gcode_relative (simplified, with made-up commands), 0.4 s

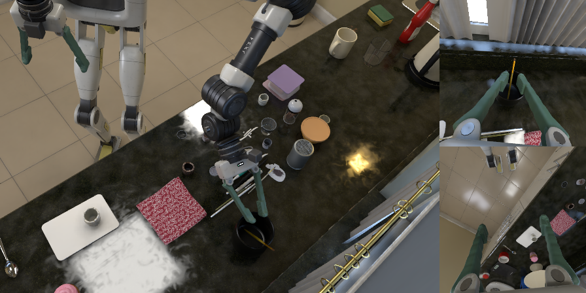R 431 43 333, 0 0 -100, 0 100 0, 124. L 695 583 164, 70 48 -53, 57 -82 0, 20. Camera 1053 414 1065, -52 6 -85, -8 99 12

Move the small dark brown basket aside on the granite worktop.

T2 G91 G1 X-36.7 Y-36.4 Z1.2 A-3.1 B6.2 C-3.8 S33.0
